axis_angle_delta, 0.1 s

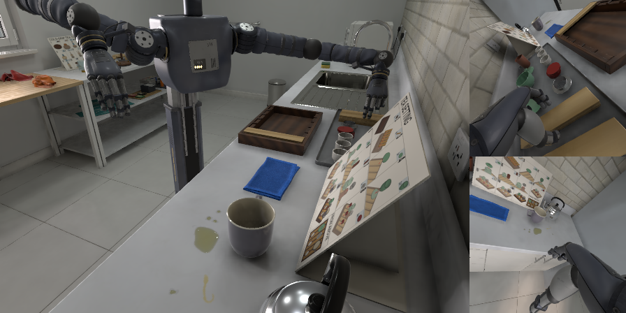R 388 -412 1125, 0 0 -100, 100 0 0, 96, tips 15 -12 123, 21 106 124, 4 106 125, -13 107 122, -28 104 102. L 534 526 954, 0 0 -100, -50 86 0, 54, tips 14 -13 125, 23 -81 125, 6 -81 126, -10 -41 66, -22 -40 59. Base. Camera 1137 -576 1364, -71 51 -48, 58 82 0

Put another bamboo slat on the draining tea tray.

right position: 0.0 0.0 0.0
left position: 0.1 -0.1 -1.3; gripper: 3.1; thumb: 0.1 -1.2 0.0; index: 0.0 1.2 0.0; middle: 0.0 1.3 0.0; ring: 0.0 0.0 -0.1; little: 0.0 0.0 0.0
base: 0.0 0.0 0.0
